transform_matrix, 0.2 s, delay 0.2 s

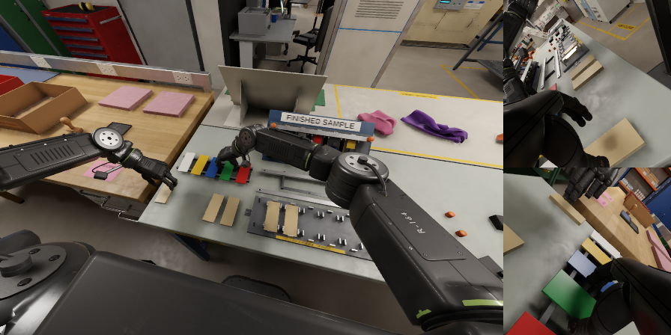R 501 198 900, 0 0 -100, 0 100 0, 36, tips 13 16 104, 20 64 105, 5 64 105, -8 34 54, -18 33 49. L 362 384 927, 0 0 -100, -9 100 0, 49, tips 13 -8 104, 20 -70 105, 5 -71 106, -8 -34 56, -18 -32 50. Base. Camera 127 20 1426, 60 14 -79, 22 -97 0
right matrix: -1.000 -0.002 0.005 0.501 -0.002 1.000 -0.001 0.198 -0.005 -0.001 -1.000 0.900; gripper: 0.036; thumb: 0.013 0.016 0.104; index: 0.020 0.064 0.105; middle: 0.005 0.064 0.105; ring: -0.008 0.034 0.054; little: -0.018 0.033 0.049
left matrix: -0.996 -0.087 -0.003 0.362 -0.087 0.996 -0.005 0.384 0.003 -0.004 -1.000 0.927; gripper: 0.049; thumb: 0.013 -0.008 0.104; index: 0.020 -0.070 0.105; middle: 0.005 -0.071 0.106; ring: -0.008 -0.034 0.056; little: -0.018 -0.032 0.050
base: 0.000 0.000 0.000

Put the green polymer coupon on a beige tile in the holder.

right matrix: -1.000 -0.002 0.004 0.501 -0.002 1.000 -0.001 0.198 -0.004 -0.001 -1.000 0.908; gripper: 0.021; thumb: 0.014 0.030 0.101; index: 0.019 0.058 0.104; middle: 0.005 0.056 0.103; ring: -0.008 0.034 0.050; little: -0.017 0.033 0.046
left gripper: 0.050; thumb: 0.013 -0.009 0.104; index: 0.020 -0.071 0.105; middle: 0.005 -0.071 0.105; ring: -0.009 -0.034 0.055
